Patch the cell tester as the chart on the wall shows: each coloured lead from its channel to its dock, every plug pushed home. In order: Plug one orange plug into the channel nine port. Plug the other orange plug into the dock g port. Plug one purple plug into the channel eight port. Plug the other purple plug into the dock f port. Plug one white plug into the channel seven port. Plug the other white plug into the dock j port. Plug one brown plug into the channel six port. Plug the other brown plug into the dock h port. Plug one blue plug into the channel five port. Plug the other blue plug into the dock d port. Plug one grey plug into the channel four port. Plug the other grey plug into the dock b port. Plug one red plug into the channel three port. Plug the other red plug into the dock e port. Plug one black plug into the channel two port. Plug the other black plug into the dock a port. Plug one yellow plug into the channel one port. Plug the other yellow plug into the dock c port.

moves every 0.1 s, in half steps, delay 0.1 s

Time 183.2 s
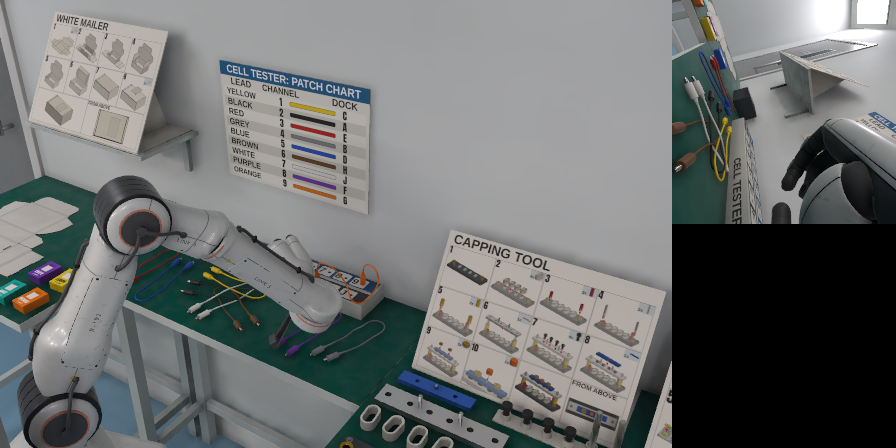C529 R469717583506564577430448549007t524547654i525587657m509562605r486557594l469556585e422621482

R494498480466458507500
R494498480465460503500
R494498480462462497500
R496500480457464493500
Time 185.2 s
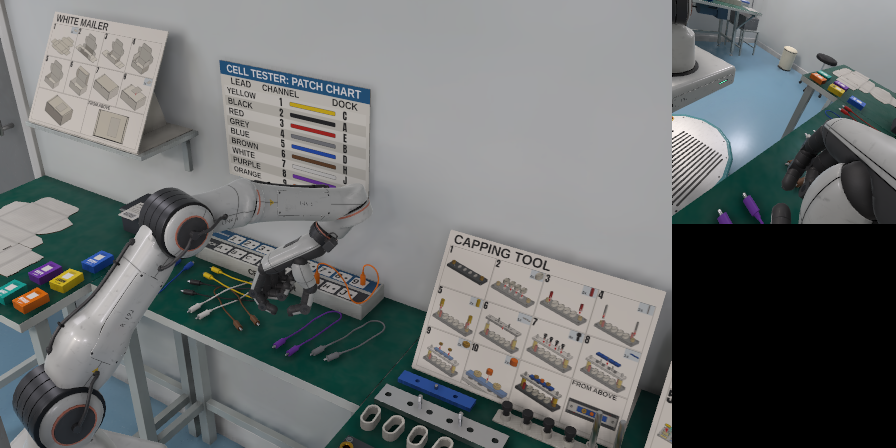C529 R469728558495597476402499519009t524545654i525588656m509562605r486557594l469556585e433637505

R493540475501498499500i500501500
R497540483
R497536489
R498532493
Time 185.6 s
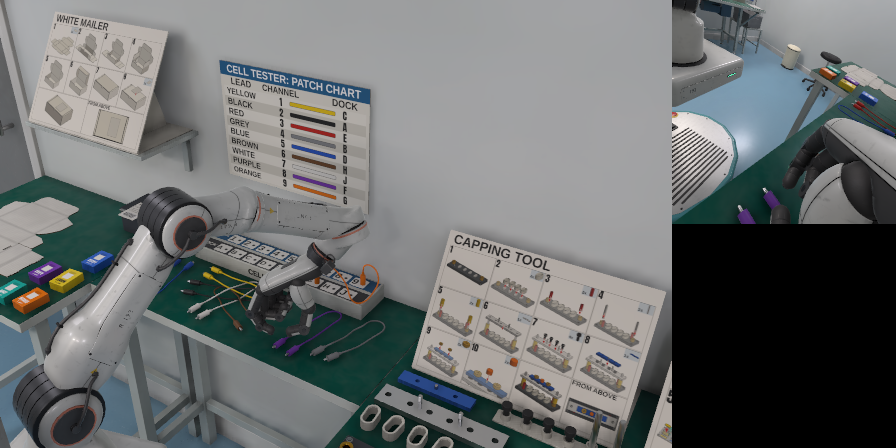C529 R468737553495597476402500518011t524544654i525590656m509562605r486557594l469556585e433636503

R498526496
R497514497
hold
hold
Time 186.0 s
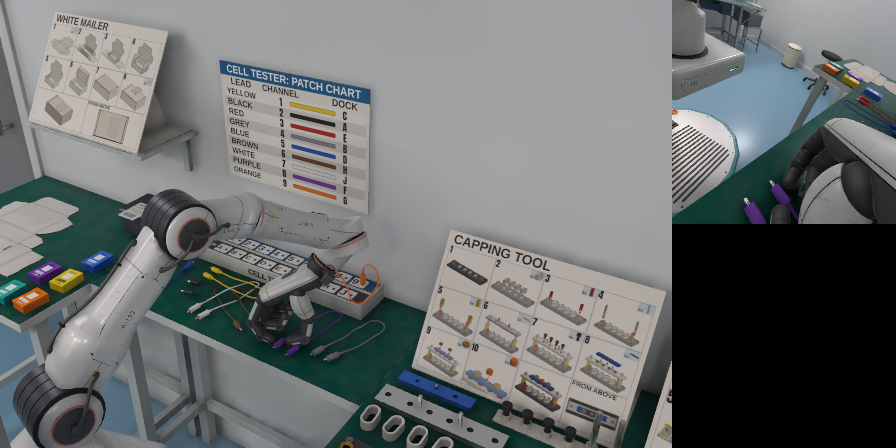C529 R468742552495597476402500518011t524544654i525590656m509562605r486557594l469556585e434637504

hold
Rt500500501
Rt500503500i500497500
Rt500505500i500496500
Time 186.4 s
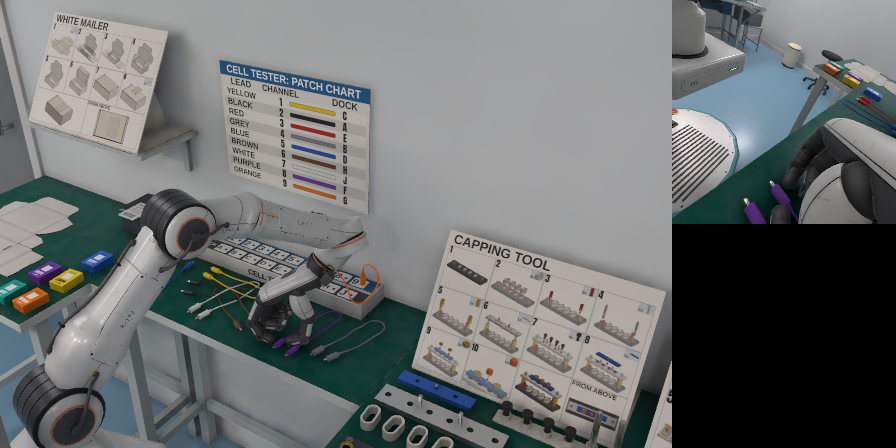C529 R468742552495597476402500518011t524544655i525590656m509562605r486557594l469556585e434637504

Ri500495500
Rt500503500i500495500
Rt500502500i500495500
Rt500502500i501495500
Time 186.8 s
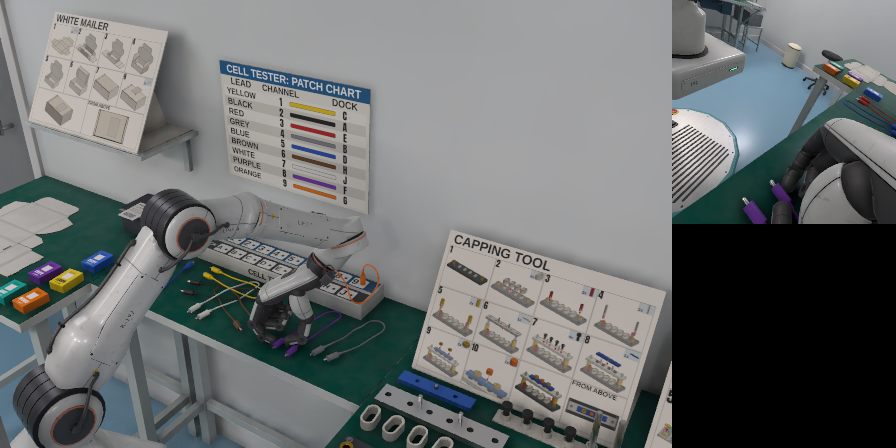C529 R468742552495597476402500518004t524548654i525584657m509562605r486557594l469556585e434637504

Rt500499500i500499500
Rt501504498i501495497m500500498r500500498l501500498
Rt501509496i501491495m500499495r500500496l501500496
Rt501511496i502489495r500500496
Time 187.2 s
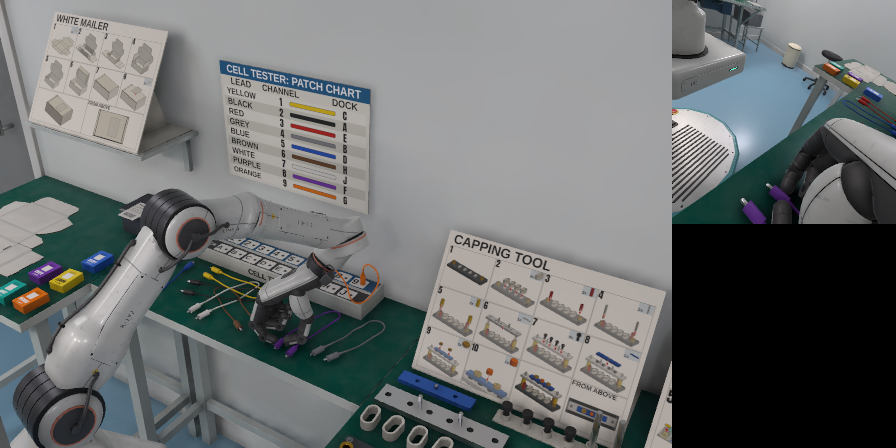C529 R468742552495597476402500518000t525550654i526580655m509562604r486557592l470556584e434637504

Rm500500495r500500496l501501496
Rt501509496m500500495r500500496l501501496
Rt501510496i501491496m500500496r500501496
Rm500500496r500501496l500501497
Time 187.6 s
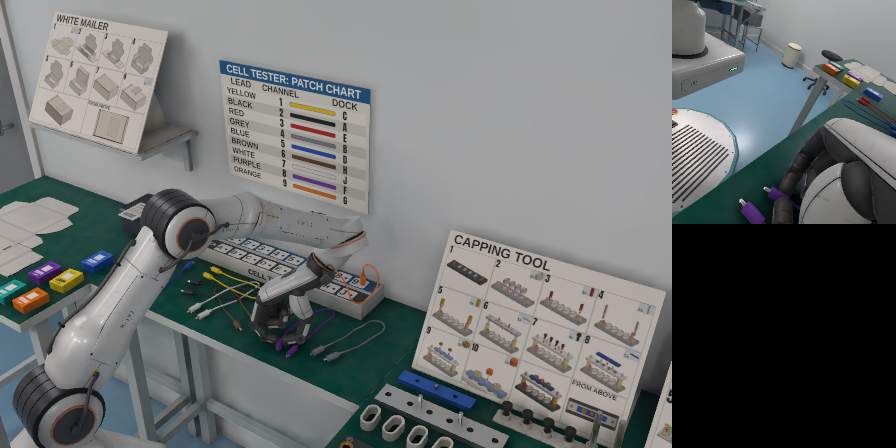C529 R468742552495597476402500518000t525552653i526579655m509561597r486557587l470557578e434637504

Ri502491496m500500496r500501496l500501497
Rm500500496r499501496l500501497
Rm500501497r499501497l500501497
R499496499
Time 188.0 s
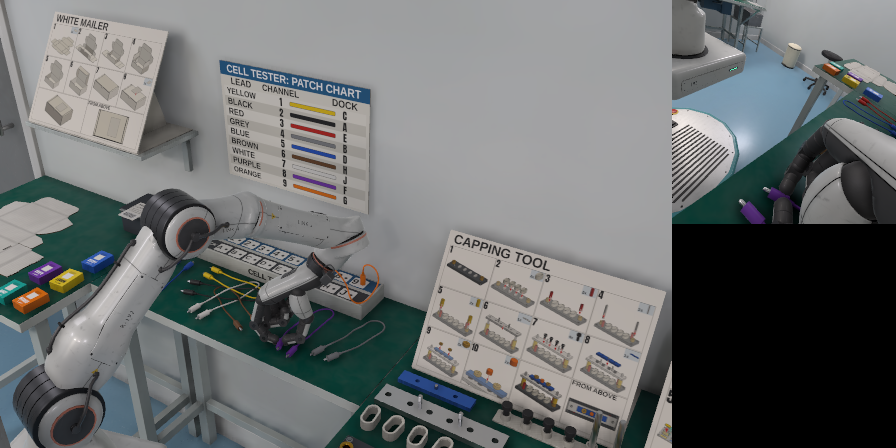C529 R468742552495597477402500518000t525552654i527579656m509562592r486558582l470558574e434637504

R499490499m500502498r500502498l500501498
R499476499
R499466499
R499462499r499502499
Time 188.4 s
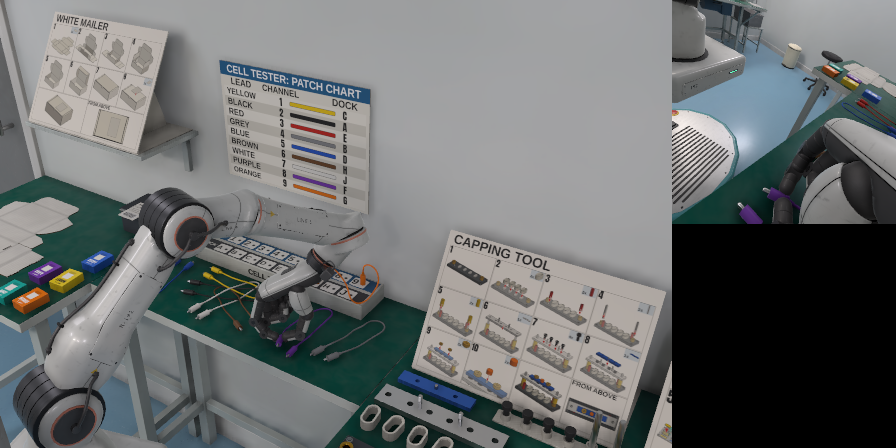C529 R468738552496597477402500518000t524552654i527579656m509564589r486560580l469560572e433636503

R500468497
R499480499
hold
hold
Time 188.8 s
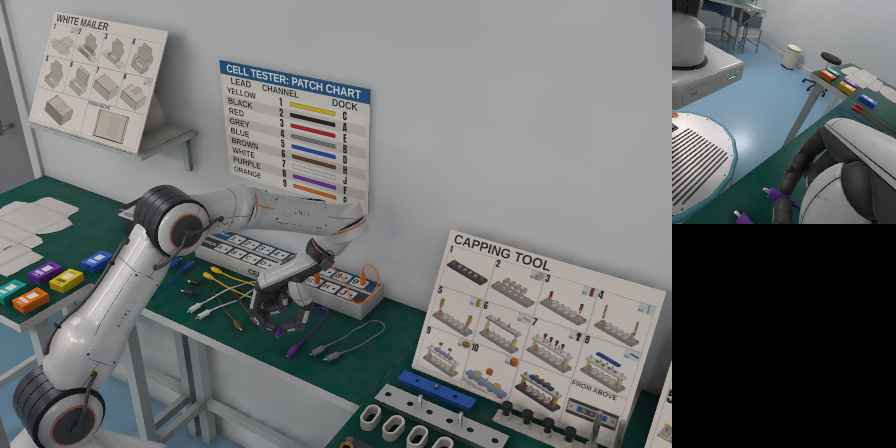C529 R468733552496597477402500518000t524552654i527579656m509564589r485561579l469560572e432634502

hold
hold
R504484501511506500500
R512468505526512502500
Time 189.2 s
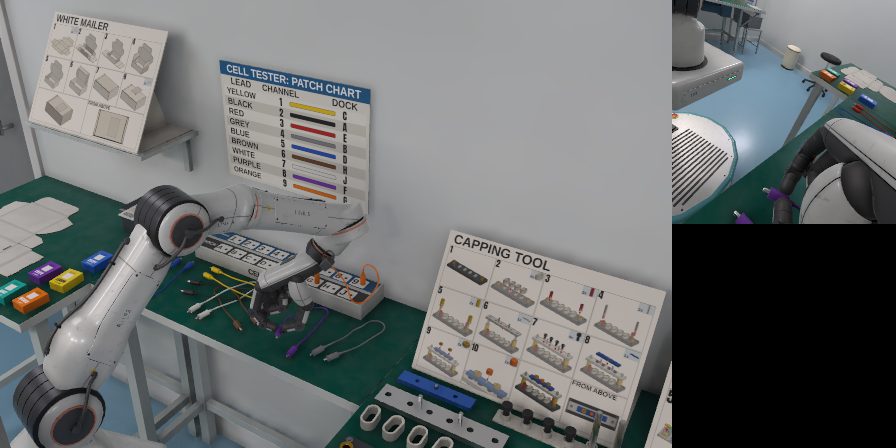C529 R468733553495597477402500519000t524552654i527579656m509564589r485561579l469560572e432635502

R519464509541520505500
R522472515553528508500
R525476517557532506500
R522480520555534505500
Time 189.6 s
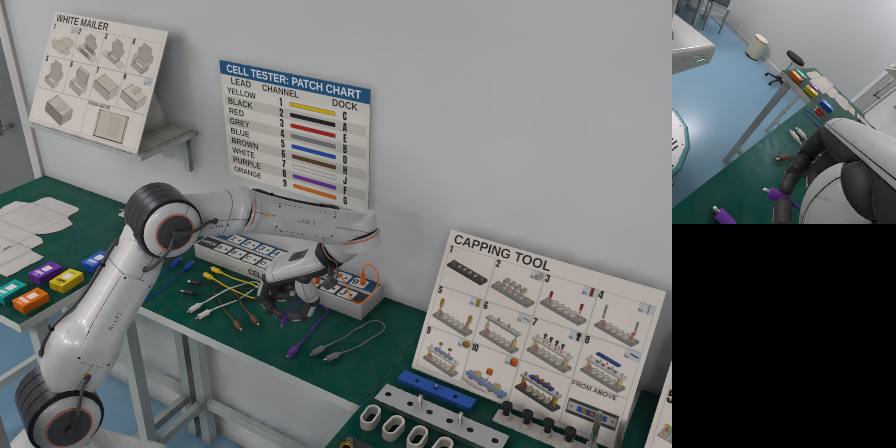C529 R472727558490599511407487534000t524552654i527579656m509564589r485561579l469560572e431629493

R521484522554536501500
R522488523552538497500
R521488528549540491500
R520490532545542487500
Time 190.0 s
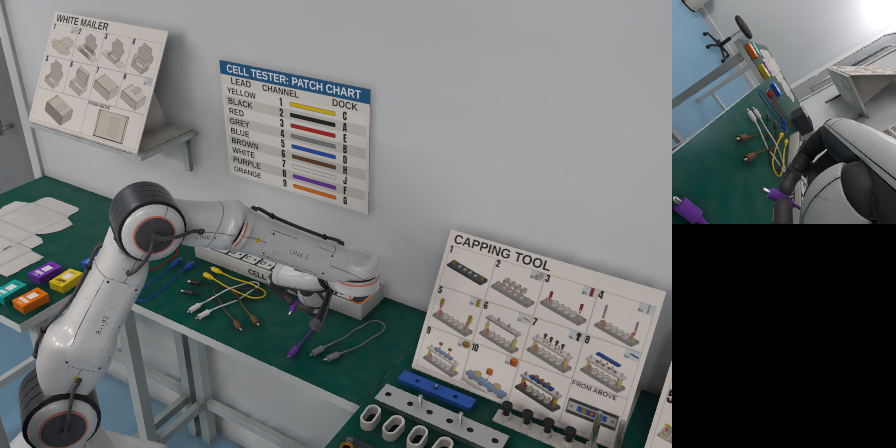C529 R477723566499586550419470550000t524552654i527579656m509564589r485561579l469560572e428624483

R521490536540544480500
R521490539533544473500
R520490543524542468500
R520492549518540465500
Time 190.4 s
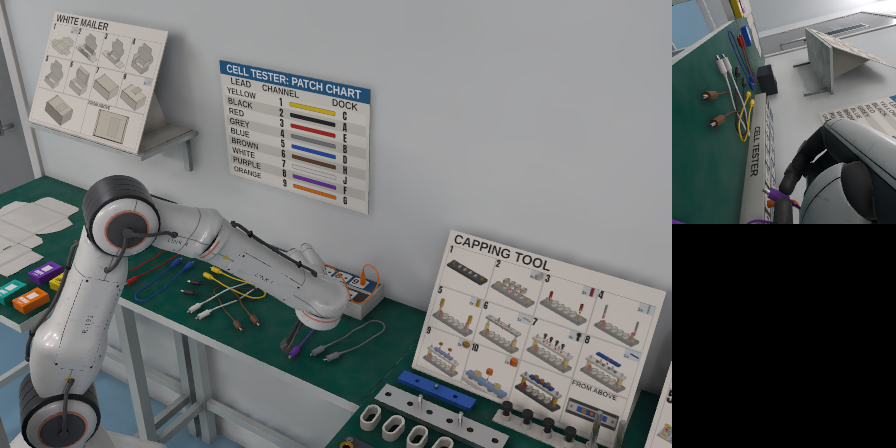C529 R484720575531567567432466565000t524552654i527579656m509564589r485561579l469560572e420619478

R522494550509538464500
R526494551501534463500
R528494553496530463500
R530496555490528466500
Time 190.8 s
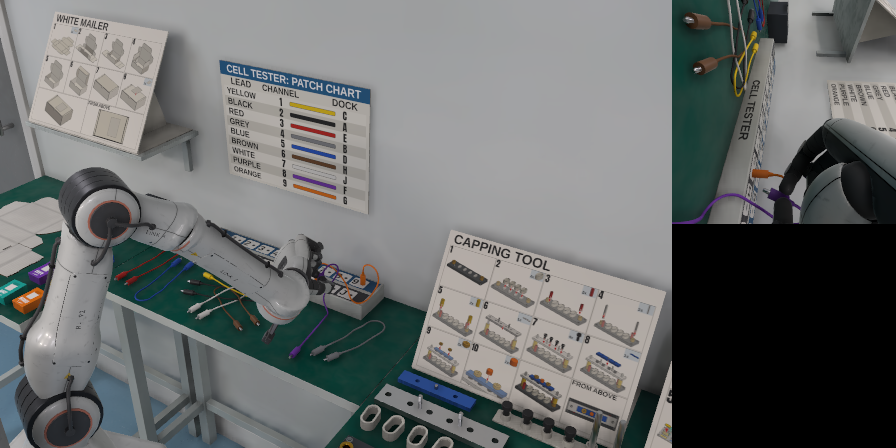C529 R492718586564551557445479581000t524552654i527579656m509564589r485561579l469560572e412616480

R532500557486524471500
R533502555485520478500
R533508544488514486500t501511496i501489495
R528512534494508492500
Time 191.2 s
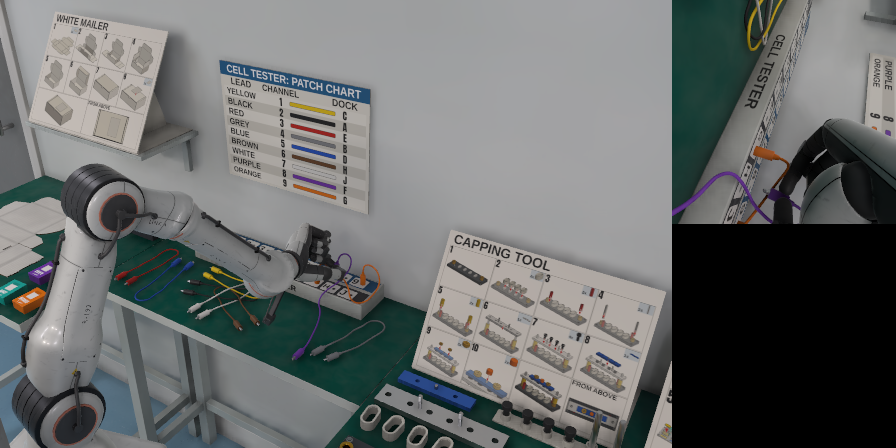C529 R501718597581542540457497590000t524552654i527579656m509564589r485561579l469560572e411617487

R516508518498502496500
hold
R499496501
hold
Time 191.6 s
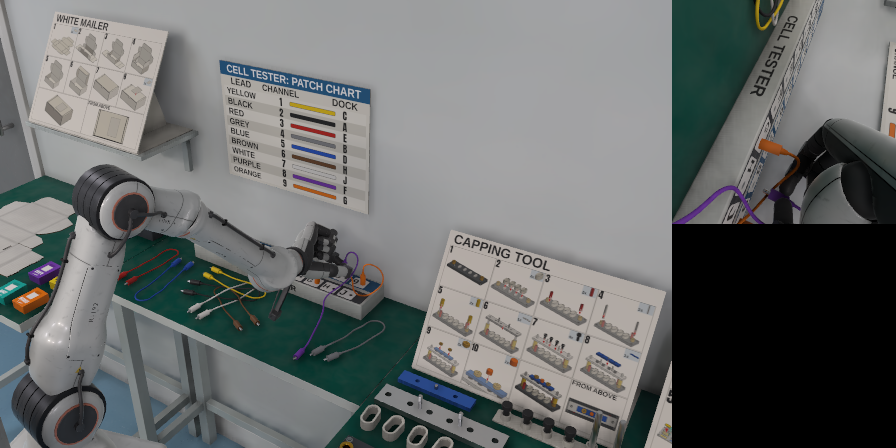C529 R504720601583541537459500591000t524553655i526579657m509564589r485561579l469560572e413620491

hold
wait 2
R500496500
hold
hold
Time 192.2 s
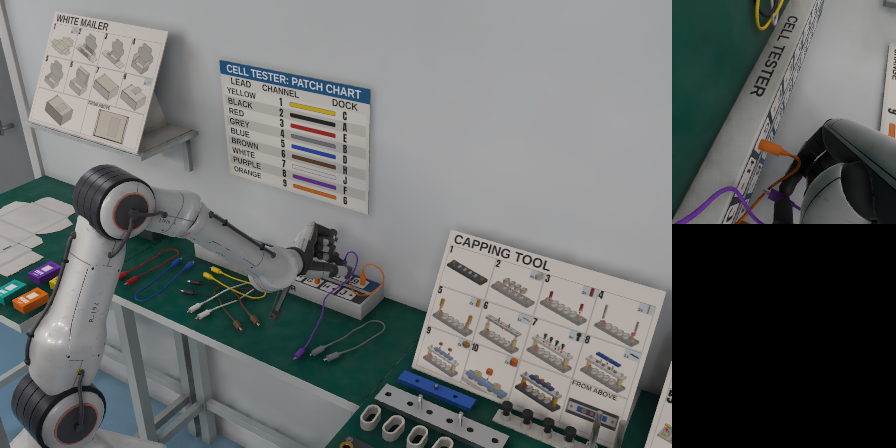C529 R505720601583541537459500591000t524553655i526579657m509564589r485561579l469560572e413620491

hold
R497512500
R497524500
R499520501
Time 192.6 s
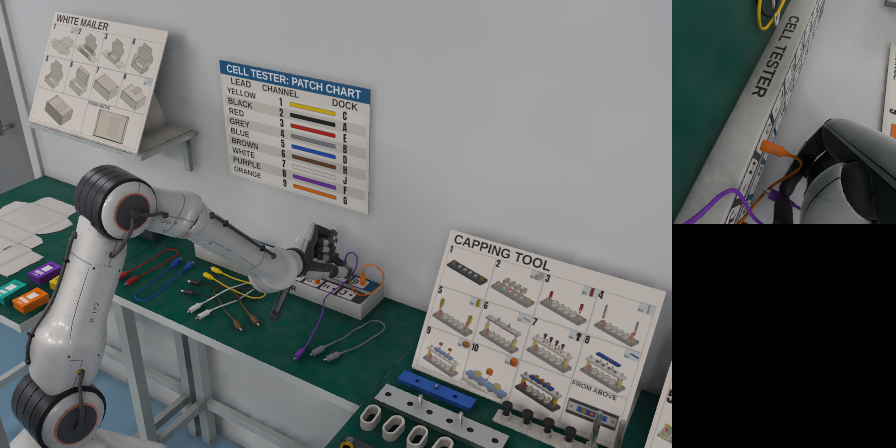C529 R504722601583541537459500591000t524553655i526579657m509564589r485561579l469560572e414620491

R502506504
R507500507
R510500510
R509500508
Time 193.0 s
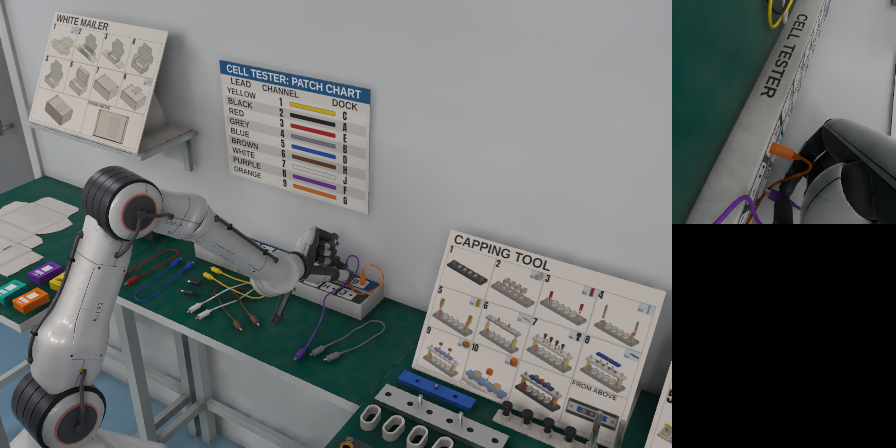C529 R506724603583541537459500591000t524553655i526579657m509564589r485561579l469560572e416622494

hold
R500502500
R500506500
R499506499
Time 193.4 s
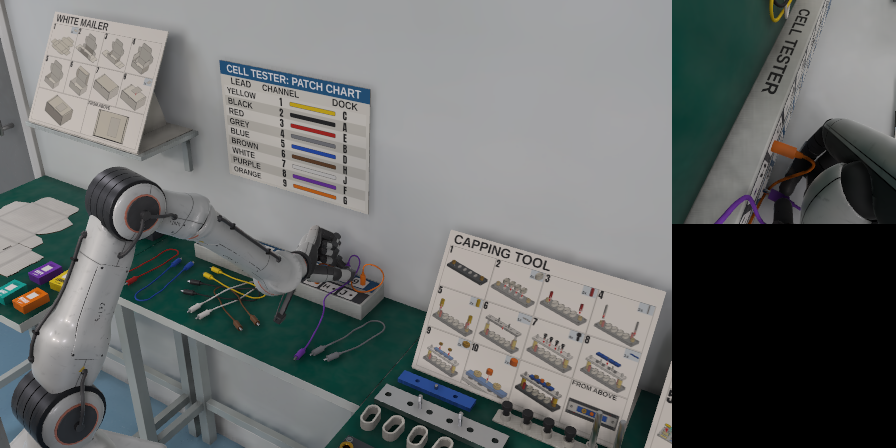C529 R506724604583541537459500591000t524553655i526579657m509564589r485561579l469560572e417622495

R497506497
hold
hold
hold
hold
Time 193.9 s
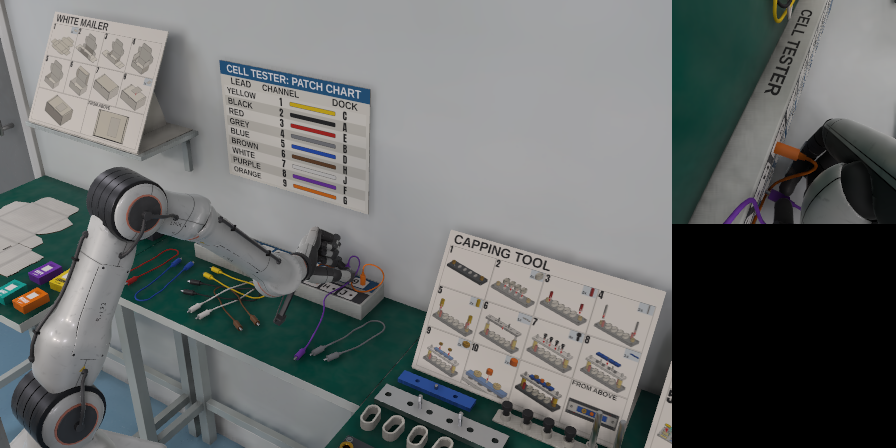C529 R506725604583541538459500591000t523553655i526579657m509564589r485561579l469560572e417623495

R496504496t503515492i503485491
R494504495t503516492i503484491
R494506495t503517492
R496508496
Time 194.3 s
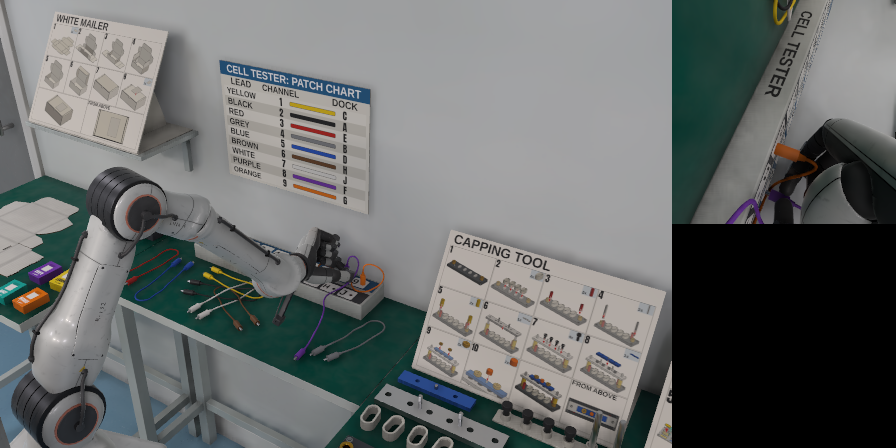C529 R506725603583541538459499591000t523553654i526579657m509564589r485561579l469560572e417623495

R496514496
R497518494
R497520494
R497524494
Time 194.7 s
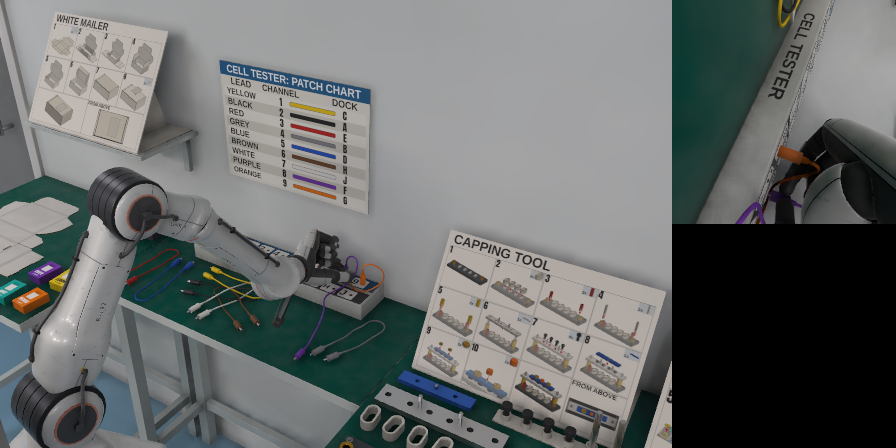C529 R505726603583540538459499591000t522554654i526579658m509564589r485561579l469560572e417623495

R498524496i504482490
R500524494
hold
hold
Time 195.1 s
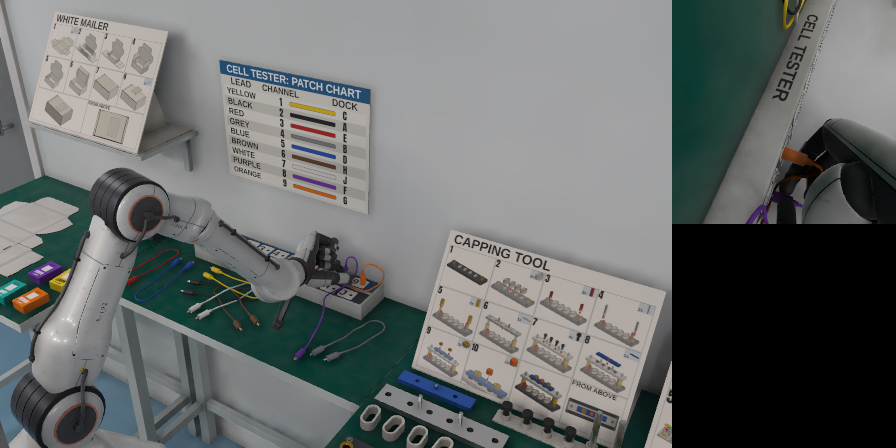C529 R505727603583540538459499591000t520554654i526579658m509564589r485561579l469560572e418623496

hold
R498514496t506514493i503484491m500500501r500500501l501499501
R500508497t506506497i502493495m500497505r500500504l502497504
R499502499t505496500i500503498m500496510r500497510l501498507
R499500499t504493501i499507499m500499513r500497511l501498507
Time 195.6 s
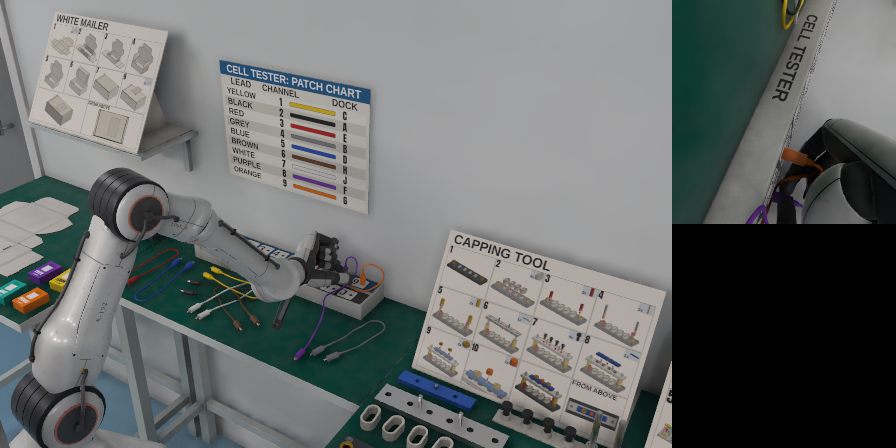C529 R505727603583541538459499591000t520554654i526579658m509563591r486561581l469558574e417623496

R499498499t502493501i499508500r500498508l500499504
R500494500i499507501m499502505r500499504l500500502
R503494500t500499500i500503500m499501503r500500502l500500502
R504492501i500499500r500500502l500500502
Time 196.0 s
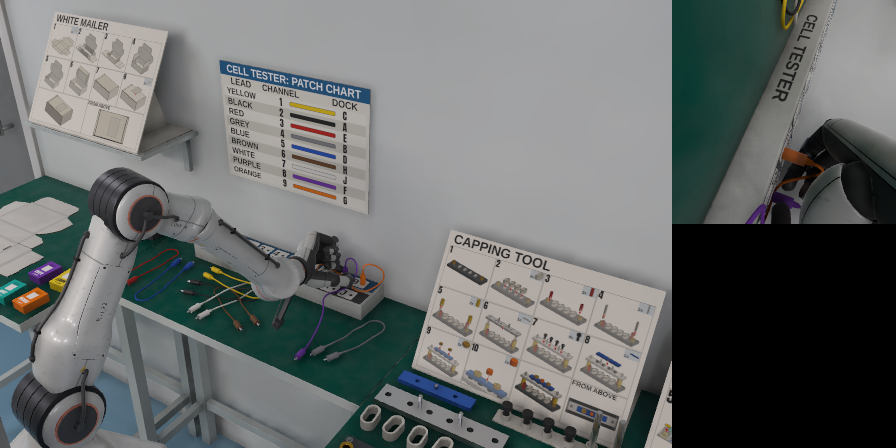C529 R505727603583541537459500591007t525546655i525588657m509562604r486557592l469556581e417623496

R506490503r500500501l500500502
R506490503l501500502
hold
R501498499l501499501
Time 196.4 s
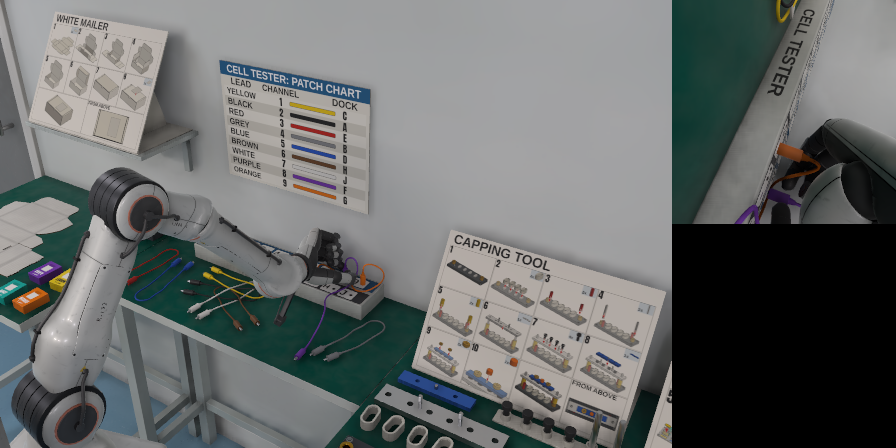C529 R507726604583541537459500591007t525546655i525588657m508562606r486557594l469556583e417623496

hold
hold
hold
hold
R497498497
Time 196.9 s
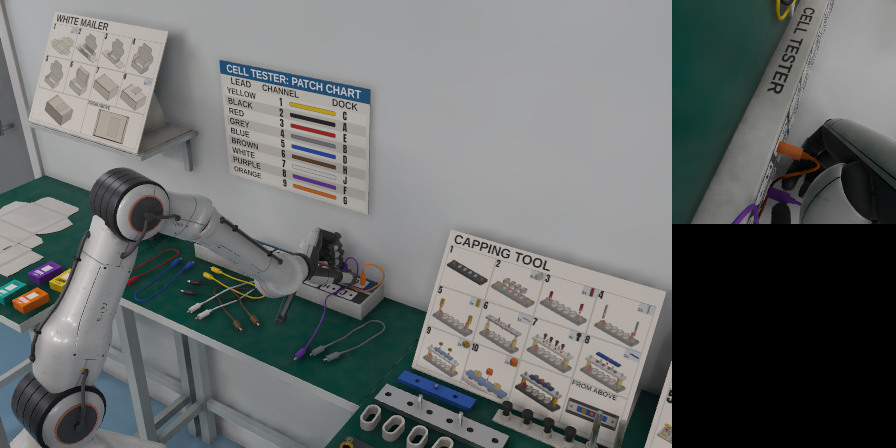C529 R507726604583541537459500591007t525546655i525588657m508562606r486557594l470555584e418623496

hold
hold
hold
Rt500505500i501495500
hold
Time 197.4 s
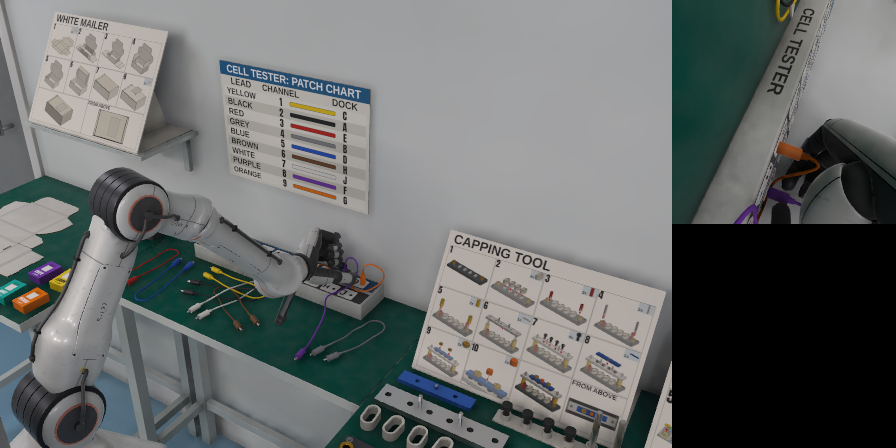C529 R507726604583541537459500591007t525546655i525588657m508562606r486557594l470555584e417623495

Ri500494500
Rt500497500i500494500
Ri500494500
Rt500502499i500497498
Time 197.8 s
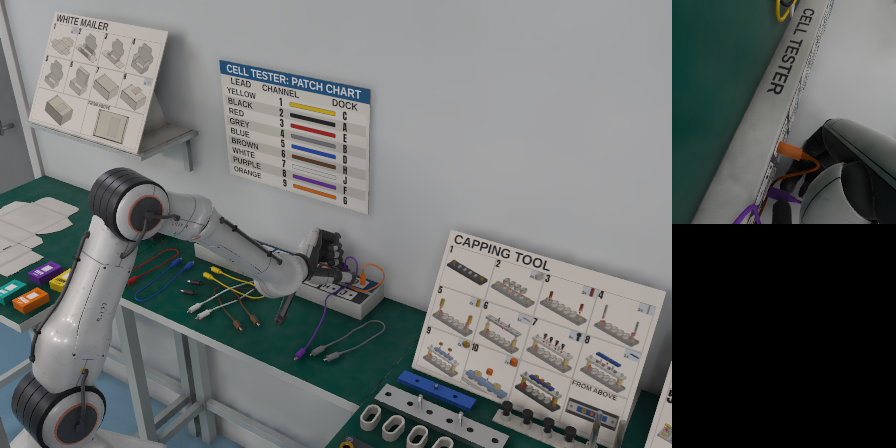C529 R507726604583541538459500591001t524549655i526582658m508562606r486557594l470555584e417623495

Rt501509497i501494496m500500496r500500497l500501498
Rt501512495i502491494m500499495r500500496l501500496
Rt501512495i502490494m500500495r500500496l501501496
Rm500500495r500500496l501501496
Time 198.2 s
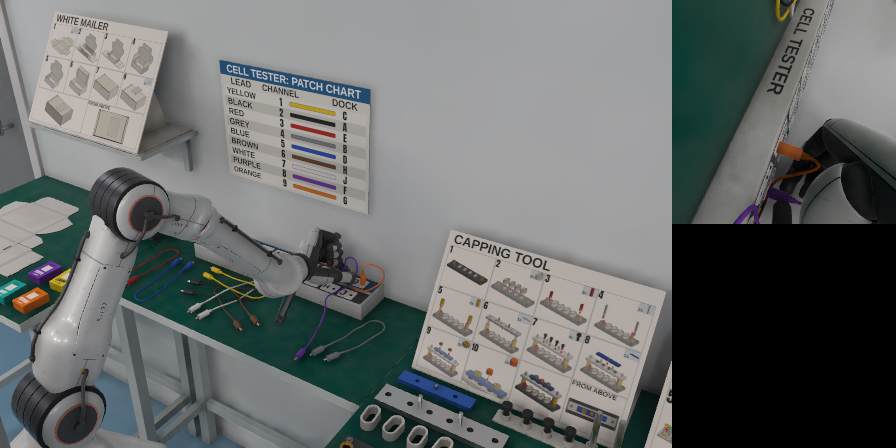C529 R507726604583541537459500591000t524550654i526579656m509562602r486557591l470556582e417623496

Ri502490495m500500496r500500496l501501497
Rm500500496r500501496l500501497
Rm500500496r500501496l500501497
R499494499m500500496r500501496l500501497
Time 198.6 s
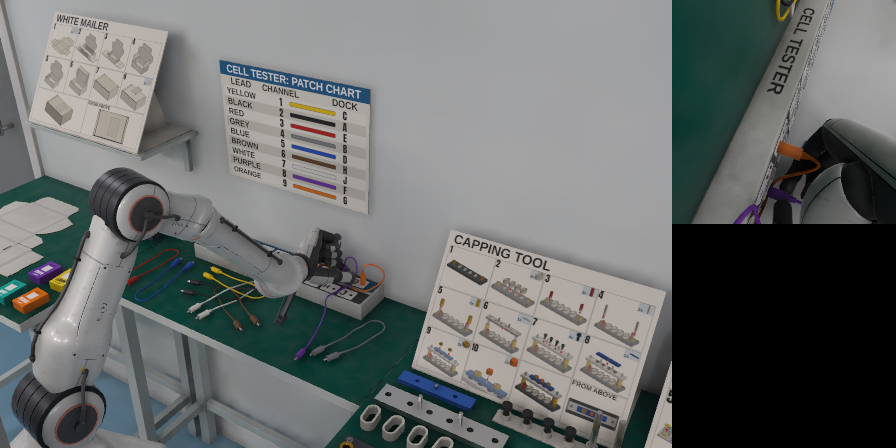C529 R507726604583541538459500591000t524551654i526579656m509562596r486557586l470557577e418623496

R499488499m500500496r500501496l500501497
R499476499
R499462499t501511495m500501497r499502497l500501498
R494458492
